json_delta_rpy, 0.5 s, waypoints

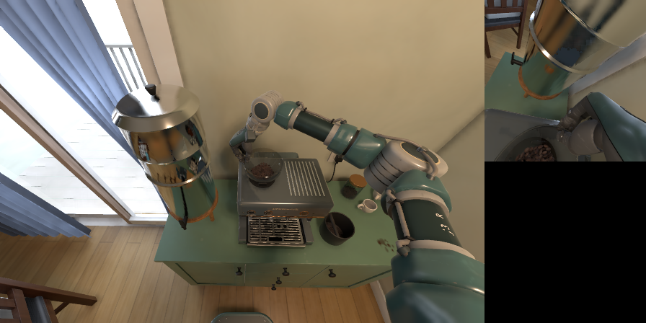R 573 -14 1141, -9 -22 -97, 36 90 -24, 0, tips 15 42 124, 22 53 126, 5 53 125, -13 48 121, -28 50 110. Base. Head 0 47. Camera 134 -4 1605, 68 0 -73, 0 -100 0

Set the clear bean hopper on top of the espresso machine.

{"arm": {"position": {"x": -1.3, "y": -1.4, "z": -6.9}, "rotation": {"roll": 0.6, "pitch": -0.4, "yaw": 0.0}, "grip": 0.01, "thumb": {"thumb_x": 6.1, "thumb_y": 39.5, "thumb_z": -24.5}, "index": {"index_x": -4.0, "index_y": -28.8, "index_z": -16.0}, "middle": {"middle_x": 0.0, "middle_y": -7.4, "middle_z": -3.5}, "ring": {"ring_x": 0.7, "ring_y": -3.1, "ring_z": -1.5}, "little": {"little_x": -0.1, "little_y": 0.0, "little_z": 0.0}}, "base": {"forward": -0.1, "left": -0.1, "turn_left": 0.0}}
